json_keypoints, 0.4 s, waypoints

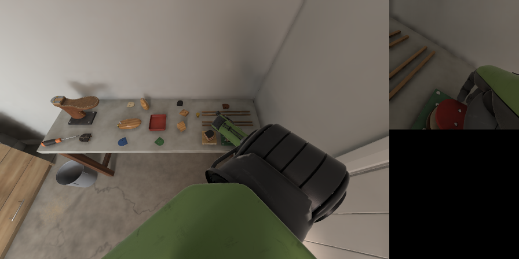R 291 -490 47, 9 -6 -99, -62 -78 -2, 29, tips 15 18 107, 17 78 108, 6 45 63, -10 43 56. Base. Camera 103 -43 828, 40 -33 -86, -63 -78 0
{"arm": {"points": [279.7, -483.5, 166.7, 306.1, -471.0, 47.8, 275.9, -509.2, 47.1], "thumb": [15.3, 17.8, 107.3], "index": [16.6, 78.3, 108.1], "middle": [6.4, 44.6, 62.8], "ring": [-9.9, 43.3, 56.0]}, "base": [0.0, 0.0, 0.000]}

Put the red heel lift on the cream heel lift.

{"arm": {"points": [278.9, -485.2, 149.5, 301.9, -476.9, 30.9, 281.2, -503.0, 29.7], "thumb": [14.6, 25.5, 104.4], "index": [17.1, 67.6, 104.8], "middle": [6.4, 44.7, 62.8], "ring": [-9.9, 42.9, 56.2]}, "base": [-0.1, 0.0, 0.000]}
